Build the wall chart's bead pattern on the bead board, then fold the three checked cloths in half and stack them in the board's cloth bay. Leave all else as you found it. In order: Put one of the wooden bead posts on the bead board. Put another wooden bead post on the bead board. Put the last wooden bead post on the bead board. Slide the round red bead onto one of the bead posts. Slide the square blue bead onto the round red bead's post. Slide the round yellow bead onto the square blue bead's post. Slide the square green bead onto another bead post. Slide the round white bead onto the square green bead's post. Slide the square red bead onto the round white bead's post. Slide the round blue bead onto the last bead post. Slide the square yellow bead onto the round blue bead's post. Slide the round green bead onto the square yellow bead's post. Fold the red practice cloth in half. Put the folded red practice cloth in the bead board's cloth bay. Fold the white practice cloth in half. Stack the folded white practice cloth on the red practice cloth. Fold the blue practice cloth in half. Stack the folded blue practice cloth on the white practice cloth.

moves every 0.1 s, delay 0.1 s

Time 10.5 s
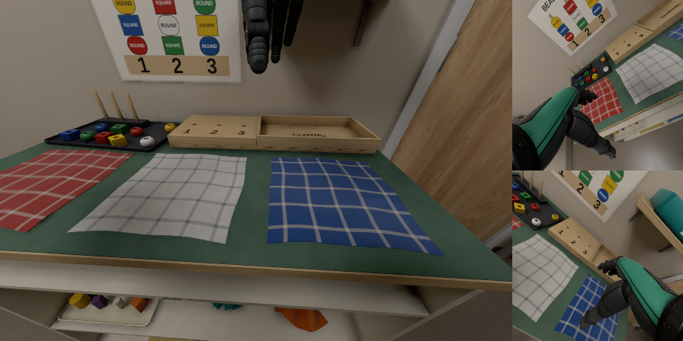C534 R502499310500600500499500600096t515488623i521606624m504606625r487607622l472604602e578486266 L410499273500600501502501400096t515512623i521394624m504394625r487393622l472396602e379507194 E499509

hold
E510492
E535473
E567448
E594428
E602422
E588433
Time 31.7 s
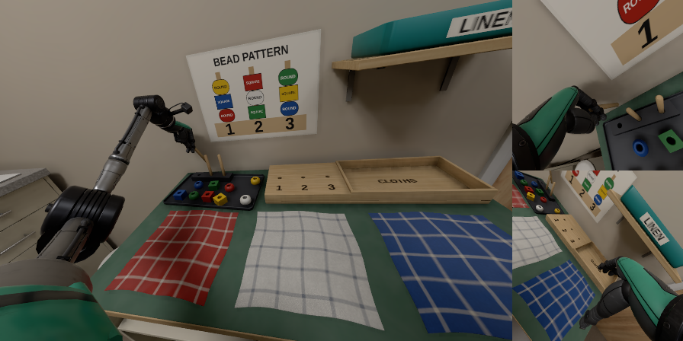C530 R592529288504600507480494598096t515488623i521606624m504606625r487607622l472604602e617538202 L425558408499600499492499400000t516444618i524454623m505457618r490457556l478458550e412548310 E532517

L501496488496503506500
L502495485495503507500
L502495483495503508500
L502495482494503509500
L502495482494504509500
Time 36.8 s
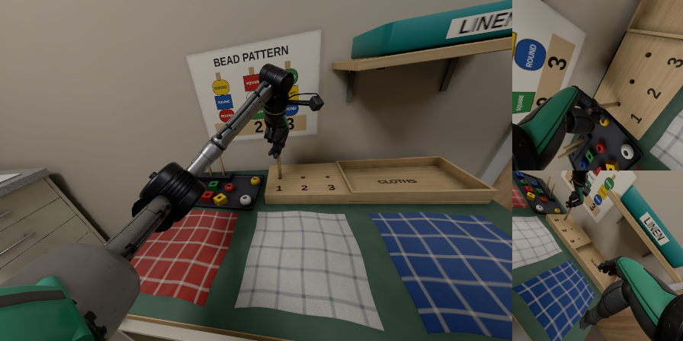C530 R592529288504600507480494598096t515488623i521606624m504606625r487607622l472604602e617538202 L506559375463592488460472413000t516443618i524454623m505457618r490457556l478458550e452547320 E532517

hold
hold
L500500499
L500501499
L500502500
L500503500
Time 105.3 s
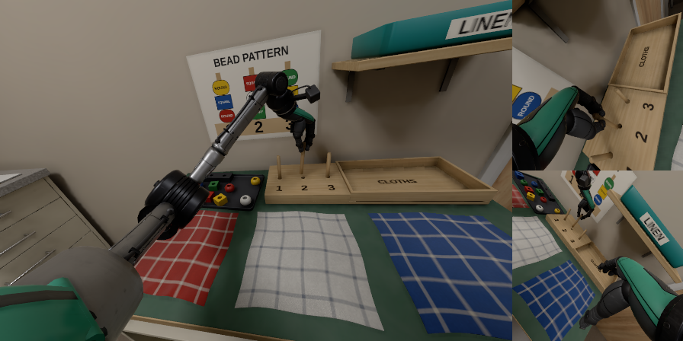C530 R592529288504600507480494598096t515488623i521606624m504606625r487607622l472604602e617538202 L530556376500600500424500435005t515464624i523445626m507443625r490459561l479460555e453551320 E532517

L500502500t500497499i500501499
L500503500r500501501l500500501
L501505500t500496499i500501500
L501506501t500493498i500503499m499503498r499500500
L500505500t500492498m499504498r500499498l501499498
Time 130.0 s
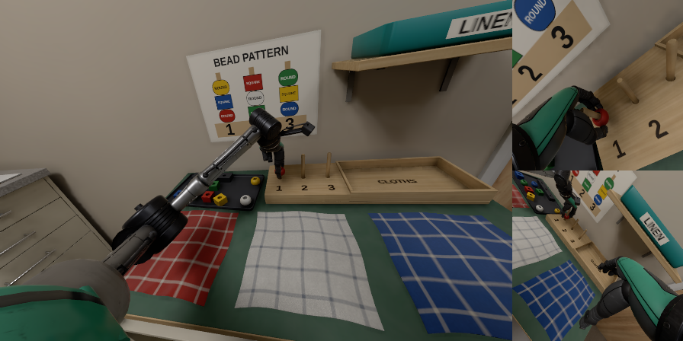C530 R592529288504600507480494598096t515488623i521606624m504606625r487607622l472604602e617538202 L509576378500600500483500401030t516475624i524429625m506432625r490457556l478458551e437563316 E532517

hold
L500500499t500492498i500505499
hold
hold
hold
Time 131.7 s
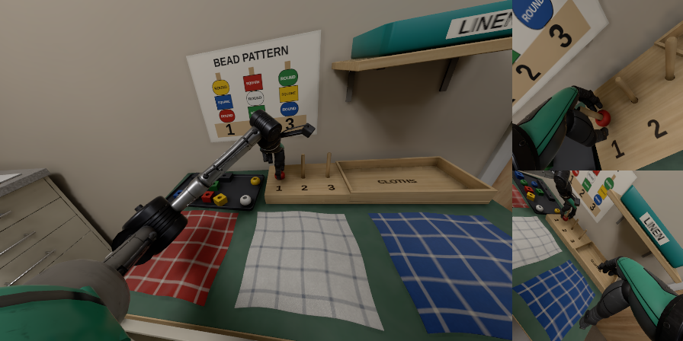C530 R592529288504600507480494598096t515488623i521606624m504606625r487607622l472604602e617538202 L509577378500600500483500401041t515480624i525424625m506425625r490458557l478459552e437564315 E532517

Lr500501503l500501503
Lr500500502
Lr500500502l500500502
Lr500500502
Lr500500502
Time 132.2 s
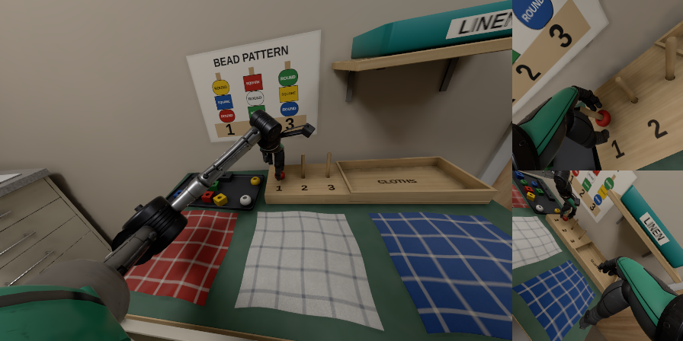C530 R592529288504600507480494598096t515488623i521606624m504606625r487607622l472604602e617538202 L509577378500600500483500401046t515484624i524423625m506423625r490459562l478461556e437564315 E532517

Lr500500502l501500502
Lr500500502
hold
Lr500501501l500500501
L500497499
L500492499
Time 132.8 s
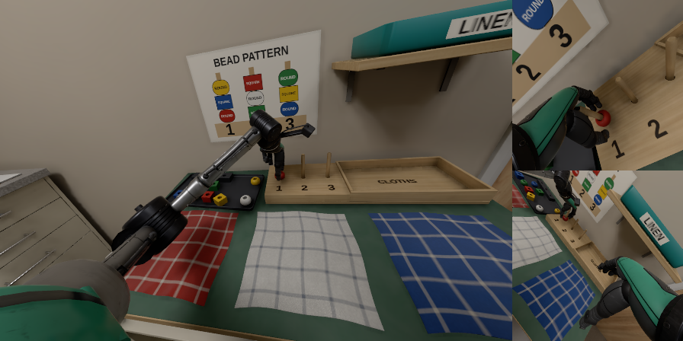C530 R592529288504600507480494598096t515488623i521606624m504606625r487607622l472604602e617538202 L509577378500600500483500401046t515484624i524423625m506423625r490459565l479461559e437564315 E532517

L500485500
L500479500
L500471500
L500464500e507482507
L497462500
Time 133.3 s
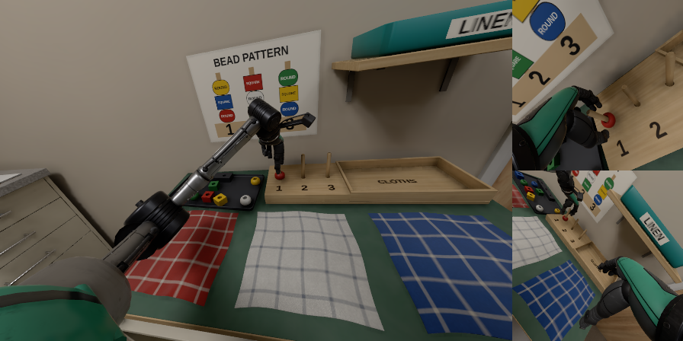C530 R592529288504600507480494598096t515488623i521606624m504606625r487607622l472604602e617538202 L509569378500600500483500401046t515484624i524423625m506423625r490460566l479461559e439561317 E532517

L491467500
L481476500500501500500
L469487500
L461496500500502500500
L458502500
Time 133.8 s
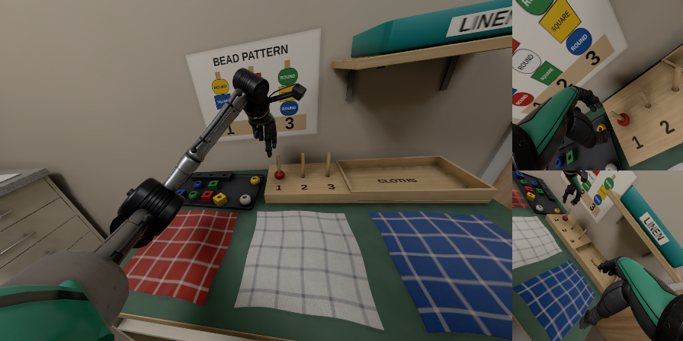C530 R592529287504600507480494598096t515488623i521606624m504606625r487607622l472604602e616538202 L502555378500600500483500402046t515484624i524423625m506423625r490460566l479461559e437554318 E532517

L458505500
L458508500499501500500
L459510500
L458511500
L458511500e462494480
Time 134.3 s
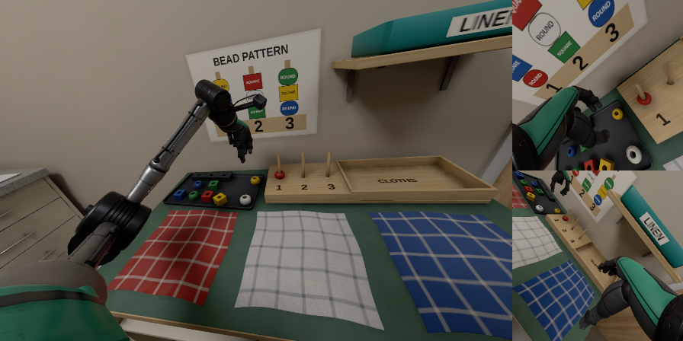C530 R592529287504600507480494598096t515488623i521606624m504606625r487607622l472604602e616538202 L483557378500600500480500402046t515484624i524423625m506423625r490460566l479461559e419556312 E532517

L458510500
L458510500
L458511500
L457511501500501499500
L458511500
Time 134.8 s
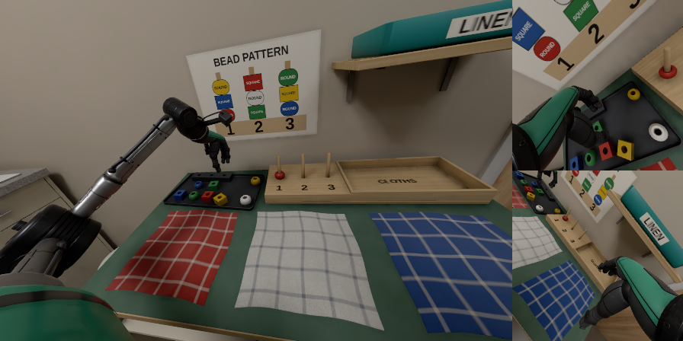C530 R592529288504600507480494598096t515488623i521606624m504606625r487607622l472604602e617538202 L460563378500600500480500402046t515484624i524423625m506423625r490460566l479461559e400551300 E532517

L459510499500501500500e470433464
L460509499e482433467
L457508500
L457511500
L457510501
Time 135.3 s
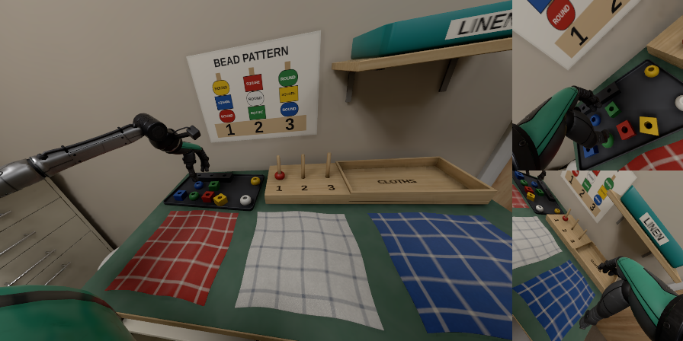C530 R592529288504600507480494598096t515488623i521606624m504606625r487607622l472604602e617538202 L439569378500600500478500402046t515484624i524423625m506423625r490460566l479461559e387524284 E532517

L459510500
L463509500
L469508500500501500500
L476507500
L483504500
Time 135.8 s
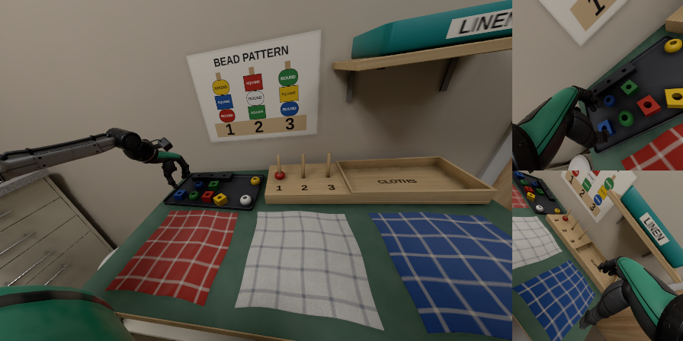C530 R592529288504600507480494598096t515488623i521606624m504606625r487607622l472604602e617538202 L420574378500600500478500402046t515484624i524423625m506423625r490460566l479461559e385518276 E532517

L489502499
L495501499
hold
hold
hold
L501503500
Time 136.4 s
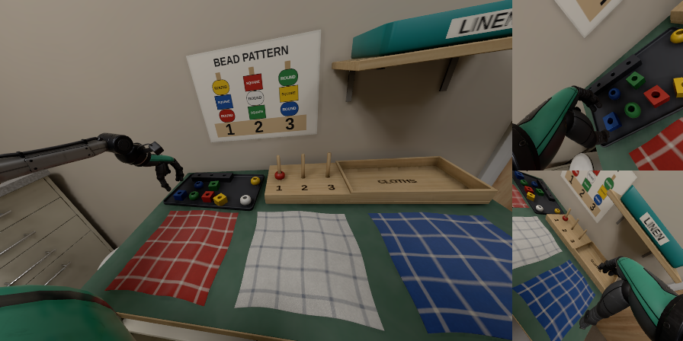C530 R592529288504600507480494598096t515488623i521606624m504606625r487607622l472604602e617538202 L415575378500600500478500402046t515484624i524423625m506423625r490460566l479461559e384517274 E532517

L501508501
L502516501500499500500
L502521501
L502524501
L501522500
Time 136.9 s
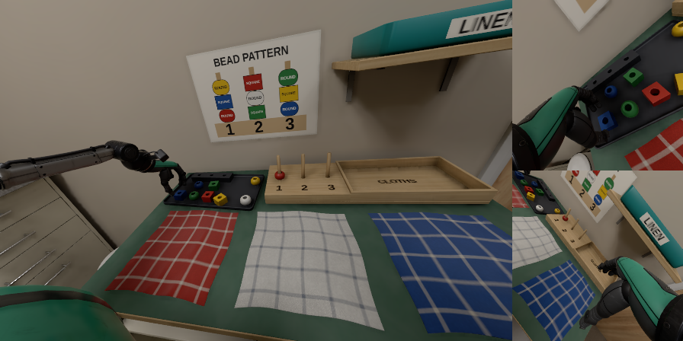C530 R592529288504600507480494598096t515488623i521606624m504606625r487607622l472604602e617538202 L415582379500600500479500402046t515484624i524423625m506423625r490460566l479461559e384518276 E532517

L500518500
L500512499
L500506500
hold
L500500500
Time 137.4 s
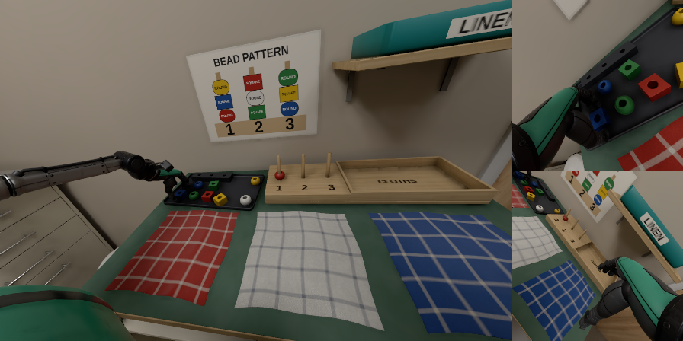C530 R592529288504600507480494598096t515488623i521606624m504606625r487607622l472604602e617538202 L416589379500600500479500402046t515484624i524423625m506423625r490460566l479461559e384520277 E532517

hold
Lt500497500i500502500m500503500
Lt500495500i500505500m500505500
Lm500505500
Lt500496500i500504500m500505500
Lt500496500i500504500m500505500
Lt500496500i500504500m500505500
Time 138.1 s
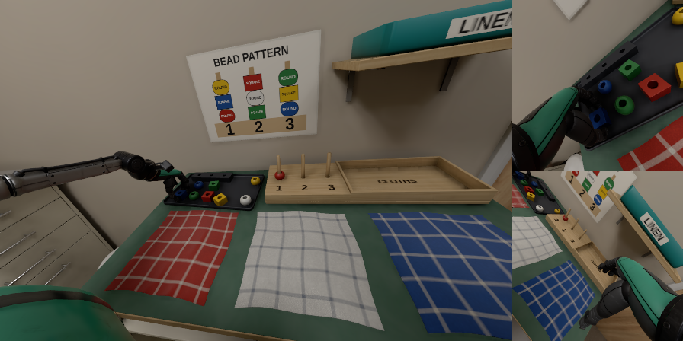C530 R592529288504600507480494598096t515488623i521606624m504606625r487607622l472604602e617538202 L416589379500600500479500402035t515479624i524428625m506429625r490460566l479461559e384520277 E532517

Lt500496500i500504500m500505500
Lt500501500i500504500m500500499
Lt500497499i500501500m500502499
Lt500492499i500501500m500503499r500500499l500500499
Lt501489498i499502499m500505499r500500497l501500497
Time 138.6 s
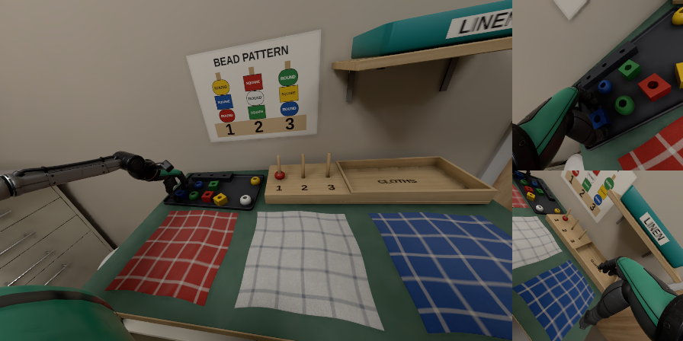C530 R592529288504600507480494598096t515488623i521606624m504606625r487607622l472604602e617538202 L416589379500600500479500402032t515478624i524432625m506431625r490460566l479461559e384520277 E532517

hold
Li499505499m500506498r500500497
Lr500500497l501500497
hold
Lt500491498i500504499r500500497
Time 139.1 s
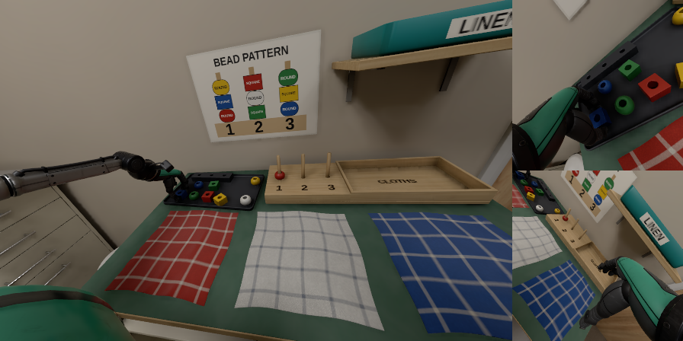C530 R592529288504600507480494598096t515488623i521606624m504606625r487607622l472604602e617538202 L416589379500600500479500402030t515477624i523432625m506432625r490460562l479461555e384520277 E532517

Lr500499497l500500498
hold
hold
L500495500r500499498l500499499
L500490500
L500483500
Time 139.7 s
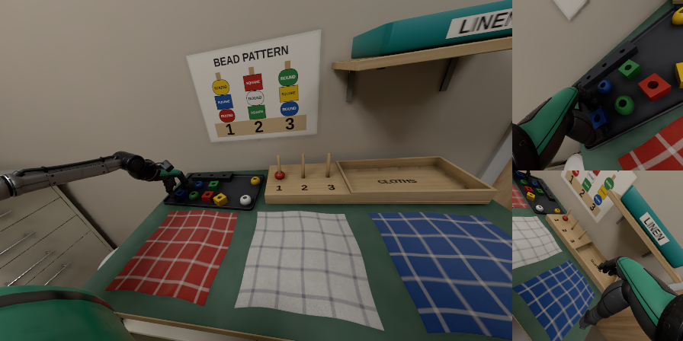C530 R592529288504600507480494598096t515488623i521606624m504606625r487607622l472604602e617538202 L416589379500600500479500402030t515477624i524432625m507432625r490459558l479461553e384520277 E532517

L502479500m500505499r499499499l500499499
L507475500
L514475500
L524479500r500499499l500499499
L532485500499499500500
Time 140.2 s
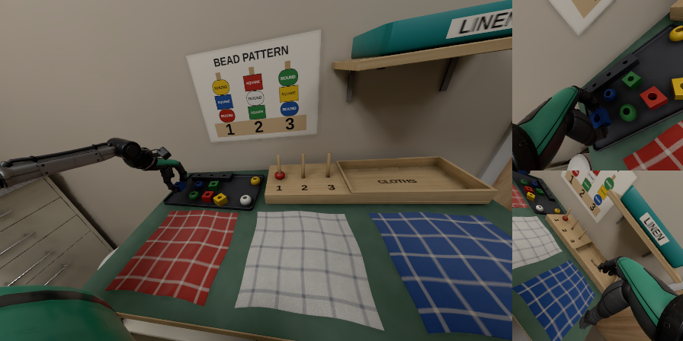C530 R592529288504600507480494598096t515488623i521606624m504606625r487607622l472604602e617538202 L418578379500600500479500402030t515477624i524432625m507432626r490458557l478459551e384518276 E532517

L536488499
L537488500
L538488500
L538489500
L538488500
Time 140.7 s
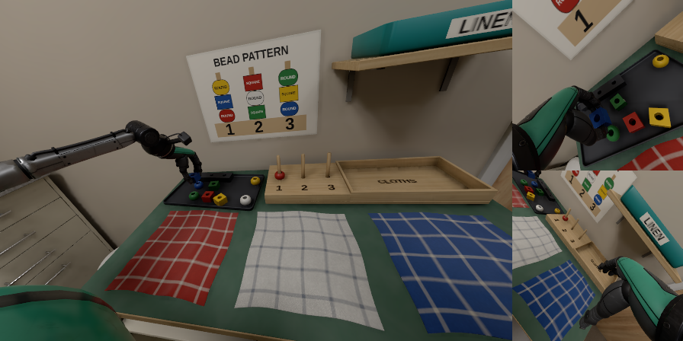C530 R592529288504600507480494598096t515488623i521606624m504606625r487607622l472604602e617538202 L436571379500600499480499402030t515477624i524432625m507432626r490457556l478458551e386524283 E532517

L538488500
L537489500500499500500
L537489500
L538487500
L539487499
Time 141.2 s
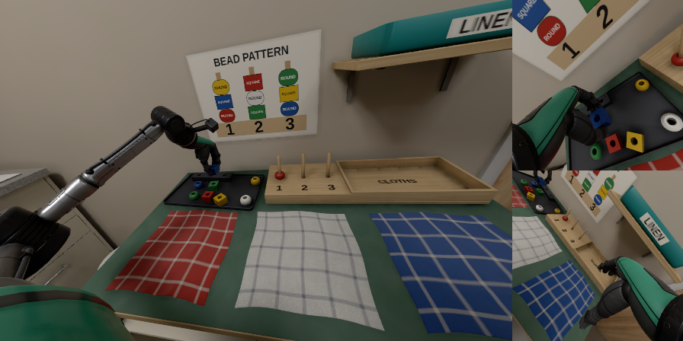C530 R592529288504600507480494598096t515488623i521606624m504606625r487607622l472604602e617538202 L453566379501600499481499402030t515477624i524432625m507432626r490457556l478458551e396549297 E532517

L539487499
L538488499501499500500
L538488499
L538488499
L538488500
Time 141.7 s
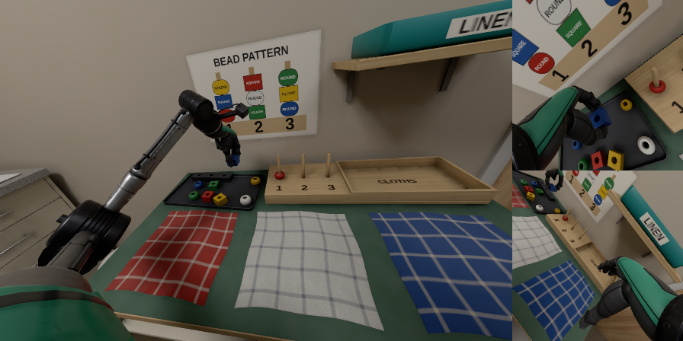C530 R592529288505600507480494598096t515488623i521606624m504606625r487607622l472604602e617538202 L474560378500600500482500402030t515477624i524432625m507432626r490457556l478458551e413556309 E532517

L537488500
L537490499
L538493499
L538497499500499500500
L536500499
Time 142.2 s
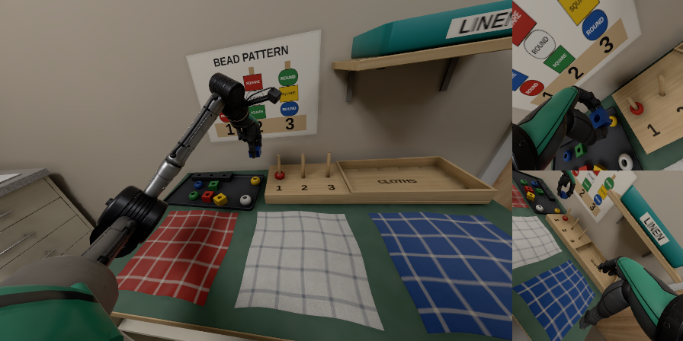C530 R592529288505600507480494598096t515488623i521606624m504606625r487607622l472604602e617538202 L493555378500600500482500402030t515477624i524432625m507432626r490457556l478458551e430555317 E532517

L532501499
L526500500501500500500
L519500500
L513500499
L507500499
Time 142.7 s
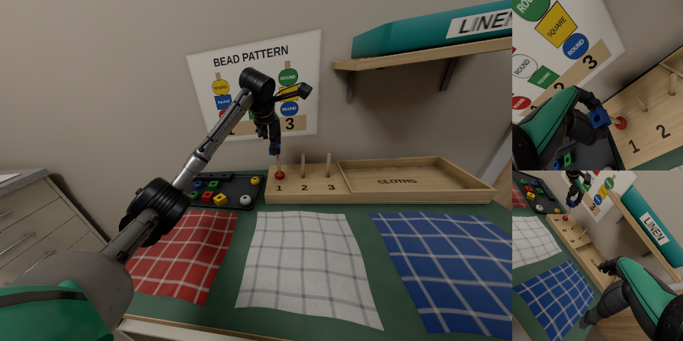C530 R592529288504600507480494598096t515488623i521606624m504606625r487607622l472604602e616538202 L507555378500600500483500402030t515477624i524432625m507432626r490457556l478458551e443554319 E532517

hold
hold
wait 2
L499500500
L499500501
hold
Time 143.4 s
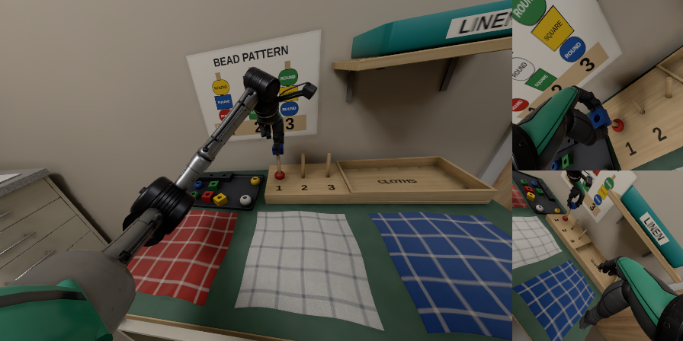C530 R592529288504600507480494598096t515488623i521606624m504606625r487607622l472604602e617538202 L510555378500600500483500402030t515477624i524432625m507432626r490457556l478458551e444554319 E532517

hold
Lt501491498m499506498
hold
hold
L500500500
L500502500
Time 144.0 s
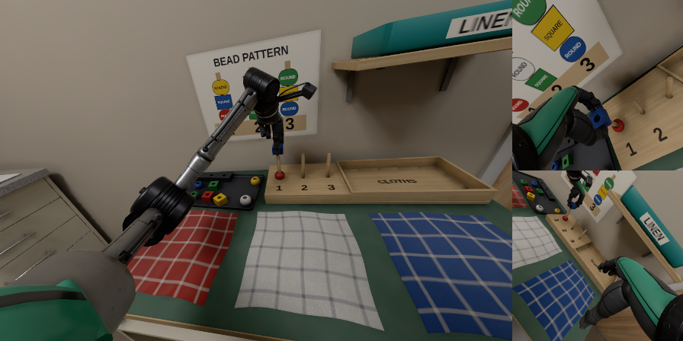C530 R592529288504600507480494598096t515488623i521606624m504606625r487607622l472604602e617538202 L510555379500600500483500402030t515477624i524432625m506432625r490457556l478458551e444554319 E532517

L500503500
L500504499
L499504499
L499505500
L500505500
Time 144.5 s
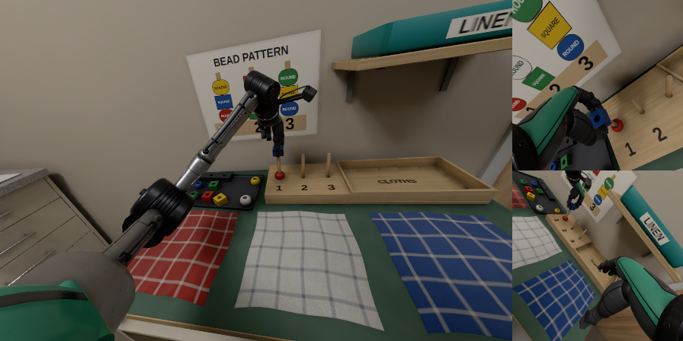C530 R592529288504600507480494598096t515488623i521606624m504606625r487607622l472604602e617538202 L510557378500600500483500402030t516477624i524432625m506432625r490457556l478458551e444555319 E532517

L500505500
L500506499
L500507500
L500509500
L500509500
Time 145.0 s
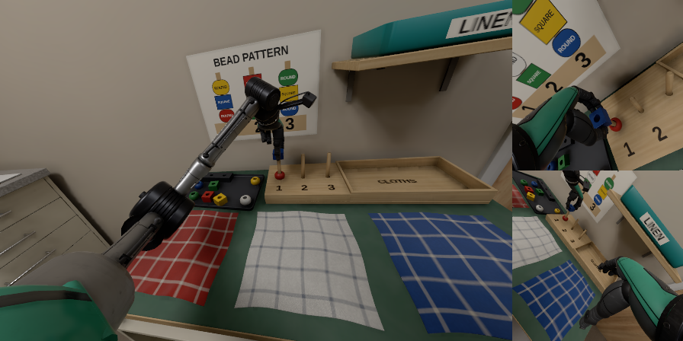C530 R592529288504600507480494598096t515488623i521606624m504606625r487607622l472604602e617538202 L510560378500600500483500402030t516477624i524432625m506432625r490457556l478458551e443557318 E532517

L500511499
L500512499
L500514499
L499514500
L499515500e494504498
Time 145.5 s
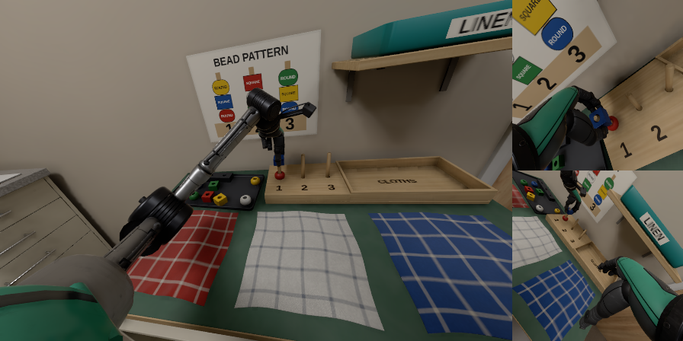C530 R592529288504600507480494598096t515488623i521606624m504606625r487607622l472604602e617538202 L510566378500600500483500402030t516477624i524432625m506432625r490457556l478458551e441560317 E532517

L499513500
L500512500
L500510499
hold
L500501500
